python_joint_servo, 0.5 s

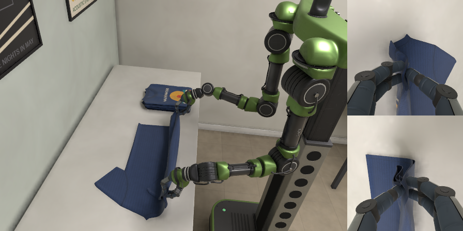R joints 19 -12 108 39 -40 132, 531 -310 151, 44 0 -90, -89 -17 -43, 0, tips 0 -7 146, 12 9 146, -12 9 147. L joints 20 -11 107 39 -40 132, 533 313 152, 44 0 -90, 89 -17 43, 1, tips 0 9 145, 12 -9 146, -12 -9 146. Torso joints 755. Base. Camera 477 1119 1175, 5 -80 -59, -99 -10 5
right.servo_j([0.336, -0.203, 1.881, 0.681, -0.690, 2.307])
right.gripper.move(0.000)
right.move_thumb(0.000, -0.007, 0.146)
right.move_index(0.012, 0.009, 0.146)
right.move_middle(-0.012, 0.009, 0.147)
left.servo_j([0.343, -0.193, 1.876, 0.686, -0.704, 2.296])
left.gripper.move(0.001)
left.move_thumb(0.000, 0.009, 0.145)
left.move_index(0.012, -0.009, 0.146)
left.move_middle(-0.012, -0.009, 0.146)
torso.move(0.755)
base.move(0.000, 0.000, 0.000)

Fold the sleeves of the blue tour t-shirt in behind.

right.servo_j([0.383, -0.289, 1.823, 0.855, -0.618, 2.089])
right.move_thumb(0.000, 0.025, 0.124)
right.move_index(0.012, -0.015, 0.133)
right.move_middle(-0.012, -0.015, 0.133)
left.servo_j([0.392, -0.281, 1.818, 0.858, -0.634, 2.077])
left.gripper.move(0.000)
left.move_thumb(0.000, -0.021, 0.126)
left.move_index(0.012, 0.015, 0.134)
left.move_middle(-0.012, 0.013, 0.134)
